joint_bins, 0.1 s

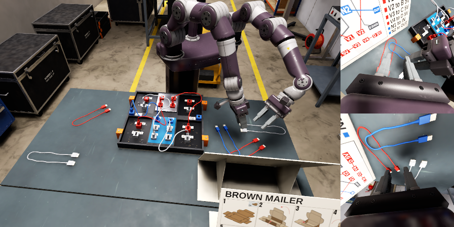R joints -14 32 39 84 65 11 -123, 510 -37 110, 30 25 -92, -93 30 -22, 36. L joints -7 54 30 39 -135 -63 -94, 582 -14 170, -5 -63 -77, -97 -16 20, 36. Torso joints 769. Base. Camera 995 -643 837, -65 31 -69, 43 90 0

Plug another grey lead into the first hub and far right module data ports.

119 135 129 123 136 127 139 97 131 135 128 122 133 124 109 97 128 128 128 128
